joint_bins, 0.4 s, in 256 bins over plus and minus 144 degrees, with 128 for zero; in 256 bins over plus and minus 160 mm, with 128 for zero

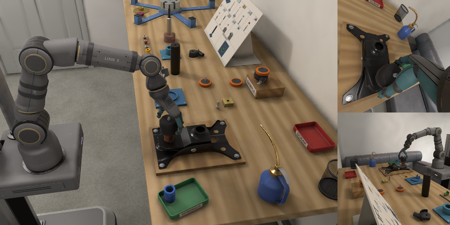R joints -2 12 -3 95 -20 58 56, 505 -46 126, -14 16 -98, 64 -74 -22, 76, tips 13 -5 104, 20 83 105, 5 83 105. Torso joints 456. Base. Camera 392 -816 817, 11 76 -64, 99 -15 -1

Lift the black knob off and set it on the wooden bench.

123 139 123 112 132 151 168 239 128 128 128 128 128 128 128 128 128 128 128 128 128
